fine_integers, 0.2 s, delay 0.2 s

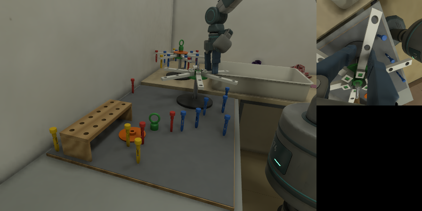R 384 -348 164, -9 13 -99, -56 82 16, 35. Base. Camera 485 648 409, 15 -90 -41, -98 -18 3
38356,-34828,16413,9071,-29436,-2295,3462,0,0,0

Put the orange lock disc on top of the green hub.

38561,-34266,18481,9007,-29450,-2318,3499,2,-6,-2
